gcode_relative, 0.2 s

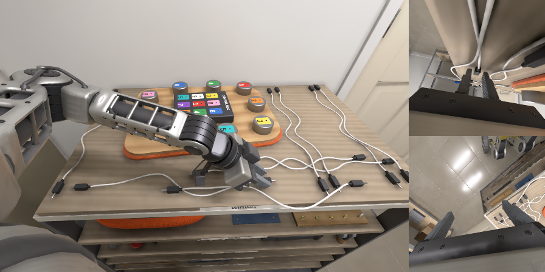R 343 -381 292, 0 0 -100, 0 100 0, 110. L 406 24 39, 34 -64 -69, 88 47 0, 24. Base. Head 26 43. Camera 114 36 420, 65 32 -69, 44 -90 0

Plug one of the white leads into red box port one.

T2 G91 G1 X0.0 Y-0.2 Z-3.5
